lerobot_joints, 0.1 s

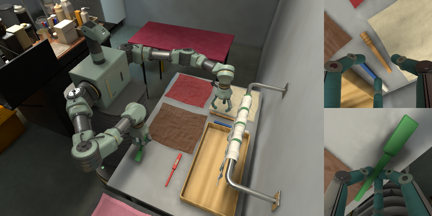R joints 104 47 -104 138 -116 97 47, 340 -191 847, 0 0 -100, -98 -22 0, 8, tips 0 -19 147, 6 6 145, -7 5 144. L joints 87 21 -74 54 -143 118 77, 666 200 866, 9 0 -100, 8 100 1, 57, tips 0 37 146, 31 -18 146, -32 -18 146. Torso joints 244. Base. Camera 732 -695 1769, -31 61 -73, 91 42 -4
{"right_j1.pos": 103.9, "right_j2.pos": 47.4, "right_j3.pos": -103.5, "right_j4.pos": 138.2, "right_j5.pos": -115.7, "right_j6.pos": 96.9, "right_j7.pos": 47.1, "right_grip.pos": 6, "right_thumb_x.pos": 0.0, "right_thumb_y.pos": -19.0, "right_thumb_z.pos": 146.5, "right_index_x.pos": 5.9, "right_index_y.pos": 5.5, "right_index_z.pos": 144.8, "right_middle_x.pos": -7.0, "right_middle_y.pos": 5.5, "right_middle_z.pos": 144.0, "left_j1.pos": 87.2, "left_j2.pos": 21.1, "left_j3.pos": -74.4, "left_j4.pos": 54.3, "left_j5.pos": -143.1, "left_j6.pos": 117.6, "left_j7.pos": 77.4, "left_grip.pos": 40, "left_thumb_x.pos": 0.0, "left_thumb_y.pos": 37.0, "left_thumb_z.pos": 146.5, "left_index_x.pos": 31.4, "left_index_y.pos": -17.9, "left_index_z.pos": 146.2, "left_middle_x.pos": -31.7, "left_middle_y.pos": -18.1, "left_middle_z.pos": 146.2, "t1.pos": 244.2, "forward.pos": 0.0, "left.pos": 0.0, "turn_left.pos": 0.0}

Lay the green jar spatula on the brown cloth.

{"right_j1.pos": 102.3, "right_j2.pos": 39.5, "right_j3.pos": -100.9, "right_j4.pos": 133.9, "right_j5.pos": -115.1, "right_j6.pos": 97.4, "right_j7.pos": 53.6, "right_grip.pos": 0, "right_thumb_x.pos": 0.0, "right_thumb_y.pos": -3.3, "right_thumb_z.pos": 139.0, "right_index_x.pos": -1.1, "right_index_y.pos": -10.4, "right_index_z.pos": 135.8, "right_middle_x.pos": -3.0, "right_middle_y.pos": -4.5, "right_middle_z.pos": 139.0, "left_j1.pos": 87.2, "left_j2.pos": 21.2, "left_j3.pos": -74.4, "left_j4.pos": 54.5, "left_j5.pos": -143.1, "left_j6.pos": 117.6, "left_j7.pos": 77.5, "left_grip.pos": 40, "left_thumb_x.pos": 0.0, "left_thumb_y.pos": 36.8, "left_thumb_z.pos": 146.6, "left_index_x.pos": 31.2, "left_index_y.pos": -17.7, "left_index_z.pos": 146.3, "left_middle_x.pos": -31.5, "left_middle_y.pos": -17.8, "left_middle_z.pos": 146.3, "t1.pos": 244.2, "forward.pos": 0.1, "left.pos": 0.0, "turn_left.pos": 0.0}
